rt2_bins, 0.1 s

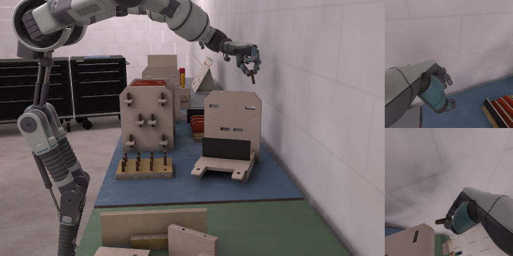R 896 -454 366, 5 -74 -67, 83 -34 43, 0, tips 21 47 153, 24 71 154, 9 55 79. L 812 356 416, -1 -47 -88, -100 2 -1, 42, tips 21 -27 153, 34 -89 154, 9 -89 154. Base. Camera 555 -2007 565, 6 96 -26, 100 -7 -1

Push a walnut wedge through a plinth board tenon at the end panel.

0 128 133 120 128 128 128 255 129 129 128 128 126 127 128 129 128 128 128 128 128 128 128 165 128 128 128 128 128 128 128 128 128 128 128 128
